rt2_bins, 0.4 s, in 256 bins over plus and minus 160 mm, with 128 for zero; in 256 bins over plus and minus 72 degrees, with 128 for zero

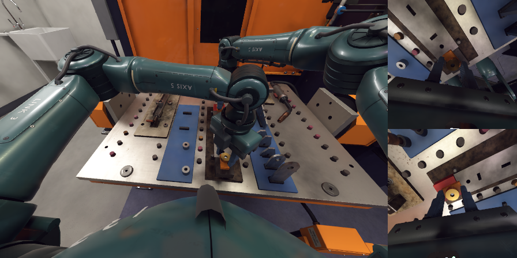R 594 -67 66, 0 0 -100, -97 23 0, 36. L 323 -65 68, 0 0 -100, -77 -63 0, 36. Base. Head 5 45. Camera 110 7 382, 70 6 -71, 9 -100 0

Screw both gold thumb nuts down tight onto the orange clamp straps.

0 128 128 129 128 128 213 172 128 128 128 128 128 210 171 128 128 128 128 128
